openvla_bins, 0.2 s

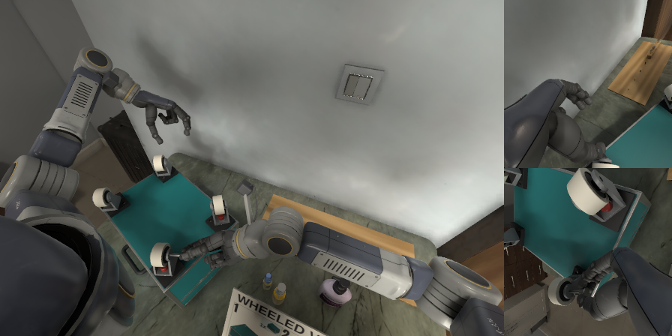R -143 192 495, -94 33 -7, 0 21 98, 7, tips 15 33 124, 24 54 125, 7 56 125, -10 43 56, -22 42 51. L -228 -95 642, 22 88 42, -86 38 -35, 62, tips 15 -8 124, 24 -85 125, 7 -85 126, -10 -40 66, -21 -39 60. Base. Camera 739, 0 -68 -74

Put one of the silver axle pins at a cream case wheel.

128 128 128 128 128 128 0 127 114 132 129 134 130 129 136 132 128 128 128 128 128 128 128 128 128 128 128 128 165 128 128 128 128 128 128 128 128 128 128 128 128 128 128 128 128 128 128
